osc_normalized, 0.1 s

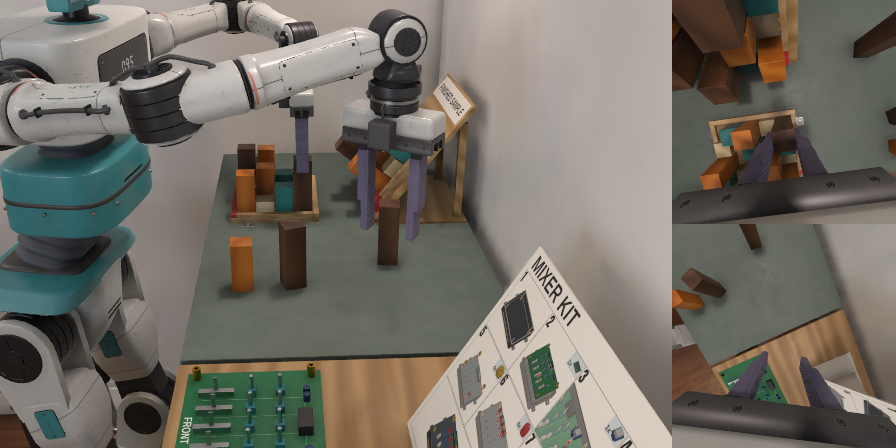R 606 -234 229, 0 0 -100, 93 -36 0, 58. L 389 283 121, 1 0 -100, 20 -98 0, 37. Camera 663 -1207 675, -12 90 -42, 99 14 1

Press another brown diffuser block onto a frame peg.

[0.000, 0.000, 0.000, 0.000, 0.000, 0.000, 0.09, -0.002, 0.003, -0.006, 0.000, 0.000, 0.000, 0.09]
